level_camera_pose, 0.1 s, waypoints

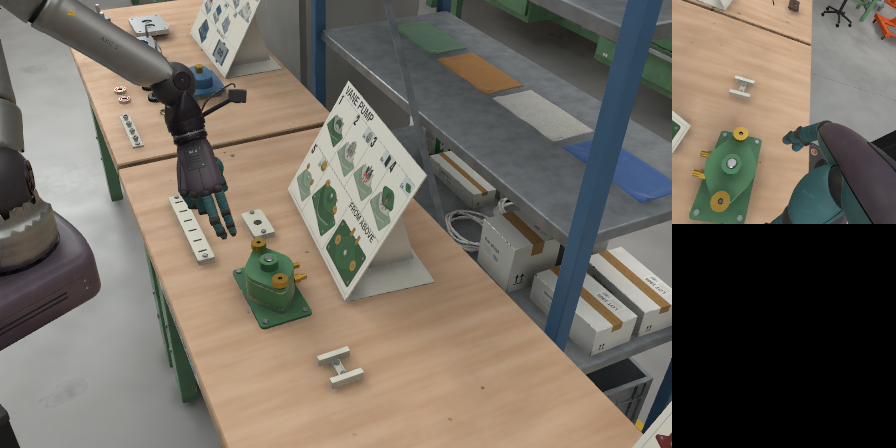R -197 727 1051, 22 95 21, 17 18 -97, 96, tips 15 -12 123, 24 106 124, 6 106 125, -10 40 66, -21 39 59. Base. Camera 927, 0 59 81, 100 -1 0
R451682513522595521517518403096t500500500i500500500m500500500r500500500l500500500 B500500500

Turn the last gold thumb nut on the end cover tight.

done
